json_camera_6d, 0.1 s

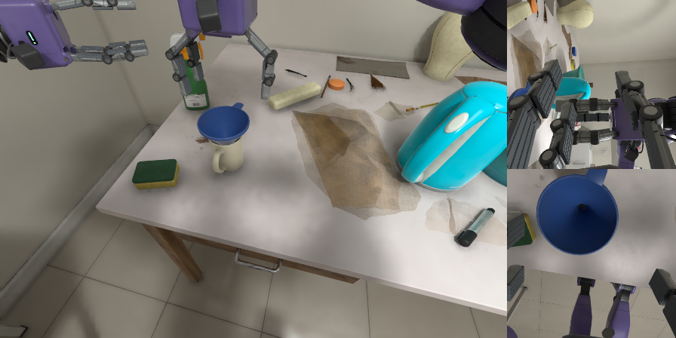R -46 -144 409, 0 65 76, 96 20 -17, 128. L -226 -257 402, 91 -26 32, 1 -75 -66, 54. Head 14 50. Camera 437, 0 -64 -77
{"right": {"position": [-0.046, -0.144, 0.409], "rotation": [0.265, -0.737, 0.622, 0.964, 0.202, -0.171], "gripper": 0.128}, "left": {"position": [-0.226, -0.257, 0.402], "rotation": [-0.413, -0.607, 0.679, 0.013, -0.749, -0.662], "gripper": 0.054}, "head": [0.249, 0.872]}

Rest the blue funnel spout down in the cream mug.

{"right": {"position": [-0.040, -0.150, 0.395], "rotation": [0.265, -0.733, 0.626, 0.964, 0.199, -0.175], "gripper": 0.128}, "left": {"position": [-0.226, -0.257, 0.403], "rotation": [-0.414, -0.607, 0.679, 0.013, -0.749, -0.662], "gripper": 0.054}, "head": [0.249, 0.870]}
